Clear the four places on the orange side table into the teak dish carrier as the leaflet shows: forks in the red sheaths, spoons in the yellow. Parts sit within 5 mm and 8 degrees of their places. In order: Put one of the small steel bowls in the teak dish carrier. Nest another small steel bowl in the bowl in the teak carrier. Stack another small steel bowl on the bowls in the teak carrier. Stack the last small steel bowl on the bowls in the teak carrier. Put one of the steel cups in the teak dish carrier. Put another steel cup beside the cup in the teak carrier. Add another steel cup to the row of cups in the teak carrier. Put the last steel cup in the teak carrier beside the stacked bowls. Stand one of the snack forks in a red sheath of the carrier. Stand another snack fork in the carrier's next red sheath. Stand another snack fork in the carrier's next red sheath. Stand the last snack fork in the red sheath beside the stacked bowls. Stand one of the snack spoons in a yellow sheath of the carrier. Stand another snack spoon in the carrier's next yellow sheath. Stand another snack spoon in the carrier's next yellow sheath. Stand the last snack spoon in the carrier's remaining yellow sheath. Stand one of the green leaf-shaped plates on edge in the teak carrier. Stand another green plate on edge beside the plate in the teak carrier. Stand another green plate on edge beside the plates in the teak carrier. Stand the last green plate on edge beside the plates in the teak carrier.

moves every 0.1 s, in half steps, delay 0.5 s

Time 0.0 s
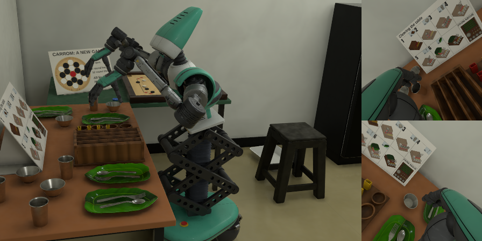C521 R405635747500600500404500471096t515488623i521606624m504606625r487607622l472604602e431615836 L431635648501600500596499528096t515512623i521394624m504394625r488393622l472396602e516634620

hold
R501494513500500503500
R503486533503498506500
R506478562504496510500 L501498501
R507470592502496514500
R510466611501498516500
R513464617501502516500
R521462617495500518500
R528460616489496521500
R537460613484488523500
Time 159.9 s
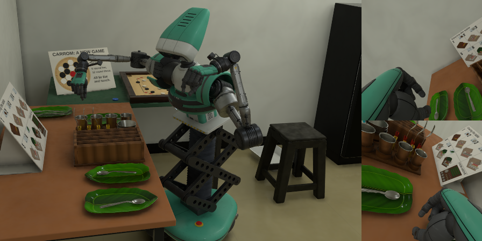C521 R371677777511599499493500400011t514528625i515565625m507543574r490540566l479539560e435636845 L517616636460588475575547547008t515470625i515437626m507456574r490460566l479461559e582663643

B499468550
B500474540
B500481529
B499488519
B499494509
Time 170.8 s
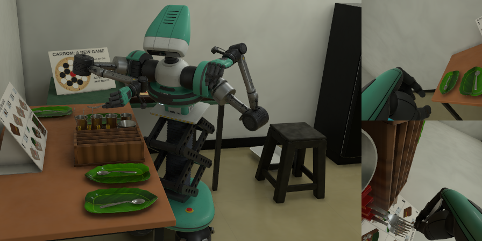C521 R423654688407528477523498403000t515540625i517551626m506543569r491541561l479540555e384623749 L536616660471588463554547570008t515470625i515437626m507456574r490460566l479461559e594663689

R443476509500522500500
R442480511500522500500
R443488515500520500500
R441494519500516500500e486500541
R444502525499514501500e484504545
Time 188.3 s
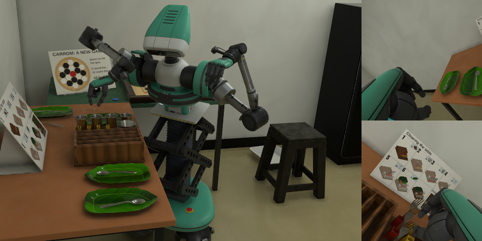C521 R412650685478597495406477476007t515531625i516563626m506544574r490540566l479539559e393591759 L536616660471588463554547570008t515470625i515437626m507456574r490460566l479461559e594663689

R483474505512488489500e489498529
R463476516521482481500e476508547
R444484525528476471500e461526558
R427496533528472463500e452544569
R416508539523470460500e453554573
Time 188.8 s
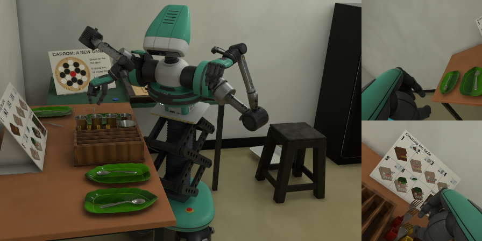C521 R411649685479598495406478475007t515531625i516563626m506544574r490540566l479539559e393591759 L536616660471588463554547570008t515470625i515437626m507456574r490460566l479461559e594663689

R408520548517468457500e456564579
R402524553510466455500e463570581
R399532559500466456500e471576584
R399538564489468459500e481576583
R400542566482470463500
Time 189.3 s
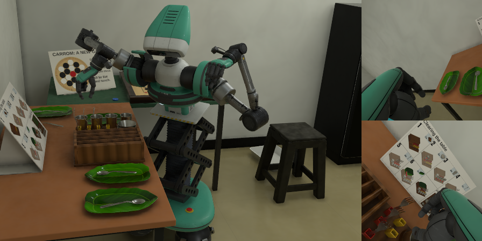C521 R398646691503599515411509454011t515528625i515564626m506544574r490540566l479539559e385596772 L536616660471588463554547570008t515470625i515437626m507456574r490460566l479461559e594663689

R404546567477472467500
R407550567471474472500
R411552569468474478500
R417558569465476483500
R420564566465480489500
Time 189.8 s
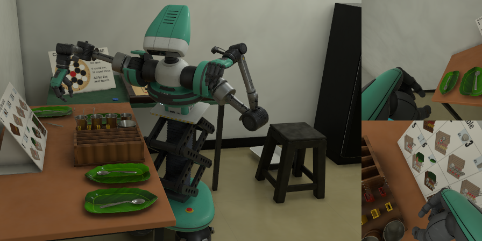C521 R373654707536591523440541431011t515528625i515564626m506544574r490540566l479539559e376615795 L536616660471588463554547570008t515470625i515437626m507456574r490460566l479461559e594663689

R425570567466482496500
R433576563467482500500
R444584557470482506500
R457584545476484512500
R475568529483488511500
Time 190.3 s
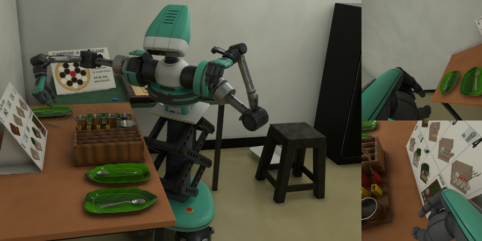C521 R349668724553585509468529410011t515528625i515564626m506544574r490540566l479539559e377630810 L536616660471588463554547570008t515470625i515437626m507456574r490460566l479461559e594663689

R488548514488492508500
R497526506
hold
hold
hold
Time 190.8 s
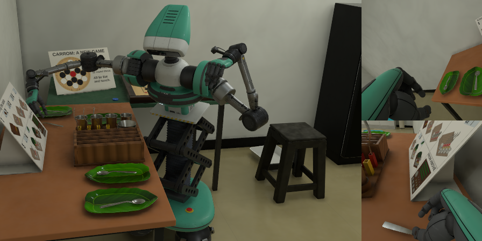C521 R334690739550586495483504401011t515528625i515564626m506544574r490540566l479539559e378634813 L536616660471588463554547570008t515470625i515437626m507456574r490460566l479461559e594663689

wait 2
R500502503
R501504504501500501500
R500506506
R500506506
R501506507
R500506506
